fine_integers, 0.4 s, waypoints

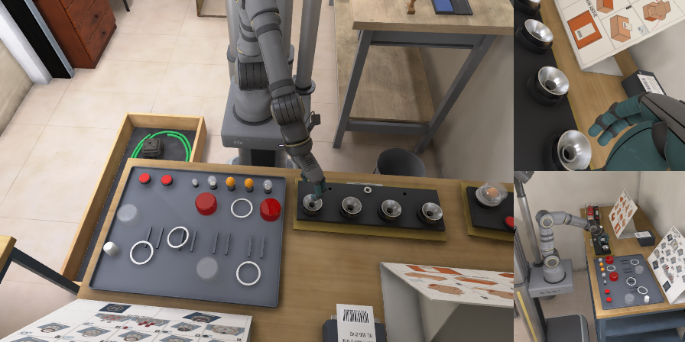R 417 182 985, 0 0 -100, 83 56 0, 35, tips 13 15 104, 20 63 105, 5 64 105. Base. Camera 871 110 1735, -55 -8 -83, -10 99 -3
41707,18179,98507,14758,27724,43,3526,1254,1530,10421,2019,6278,10508,531,6353,10501,0,0,0

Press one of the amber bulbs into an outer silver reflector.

38085,2708,96963,14600,27851,-19,3497,1262,1559,10457,2016,6320,10505,531,6285,10471,-3,9,4
